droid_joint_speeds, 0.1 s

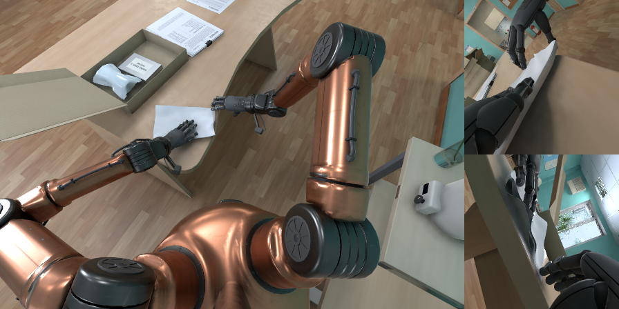R joints 16 58 -5 101 -85 -49 -5, 538 -121 742, 44 30 -84, 27 85 45, 76, tips 13 -5 105, 18 84 105, 3 83 106, -10 84 102. L joints 59 86 60 127 -147 45 48, 443 52 722, 16 -12 -98, -74 64 -20, 25, tips 46 -87 62, 23 -120 82, 4 -130 84, -15 -121 83. Torso joints 33. Camera 40 -16 1401, 43 -12 -90, -26 -97 0

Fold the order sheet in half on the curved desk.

[-0.01, -0.01, 0.01, 0.05, 0.05, 0.01, -0.06, 0.06, 0.000, 0.000, 0.000, 0.000, 0.000, 0.000, 0.000, 0.000, 0.000, 0.000, 0.000, 0.000, 0.00, 0.00, 0.00, 0.00, 0.01, -0.01, 0.00, 0.87, 0.000, 0.000, 0.000, 0.000, 0.000, 0.000, 0.000, 0.000, 0.000, 0.000, 0.000, 0.000, 0.000]
